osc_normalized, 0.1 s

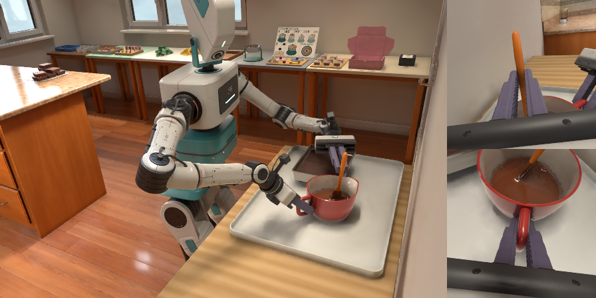R 467 -203 52, 52 47 -71, 67 -74 0, 14. L 562 -156 188, 24 -97 -10, -97 -24 0, 12. Base. Camera 596 -1194 762, -34 83 -44, 94 35 -7

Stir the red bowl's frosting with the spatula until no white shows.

[0.000, 0.000, 0.000, 0.000, 0.000, 0.000, 1.00, -0.091, -0.062, 0.002, 0.000, 0.000, 0.000, 1.00, 0.000, 0.000, 0.000]
